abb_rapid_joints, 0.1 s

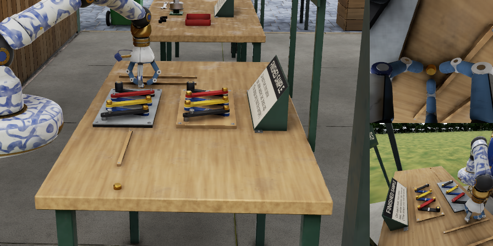R joints -45 59 18 61 -17 62 -26, 424 485 868, 0 0 -100, 4 100 0, 32, tips 0 -24 133, 21 12 132, -21 12 133. Torso joints 538. Base. Camera 666 -1667 1491, -4 94 -34, 100 4 0
MoveAbsJ [-44.6,59.3,17.5,60.8,-17.2,62.2,-25.7], vmax, fine, tool0;
g_MoveTo 32.1;
Set_thumb [0.0,-24.4,132.9];
Set_index [20.6,12.1,132.2];
Set_middle [-20.8,11.6,132.7];
Set_torso [537.6];
Set_base [0.0,0.0,0.0];

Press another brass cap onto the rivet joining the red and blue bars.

MoveAbsJ [-44.6,59.7,17.4,60.9,-17.3,61.6,-25.6], vmax, fine, tool0;
g_MoveTo 31.9;
Set_thumb [0.0,-24.6,133.0];
Set_index [20.6,12.2,132.1];
Set_middle [-20.8,11.5,132.8];
